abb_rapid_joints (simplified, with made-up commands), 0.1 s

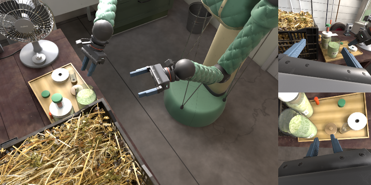R joints 64 22 -71 91 -137 75 47, 906 51 934, 50 17 -85, 31 -95 -1, 35. L joints 6 -3 9 127 21 -53 152, 758 269 1022, 98 -14 -13, -16 -98 -14, 110. Torso joints 729. Base. Camera 1040 751 1771, -30 -48 -82, -89 44 6
T_ROB_R: MoveAbsJ [63.9,21.8,-71.2,90.7,-137.4,75.1,46.8], v10, fine, tool0;
T_ROB_R: g_MoveTo 35.5;
T_ROB_L: MoveAbsJ [5.7,-3.3,9.1,127.3,20.8,-52.8,152.3], v10, fine, tool0;
T_ROB_L: g_MoveTo 110.0;
Set_torso [728.6];
Set_base [0.0,0.0,0.0];

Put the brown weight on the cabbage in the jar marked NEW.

T_ROB_R: MoveAbsJ [63.3,18.6,-71.3,82.9,-136.1,77.6,49.3], v400, fine, tool0;
Set_base [-0.3,0.0,0.0];
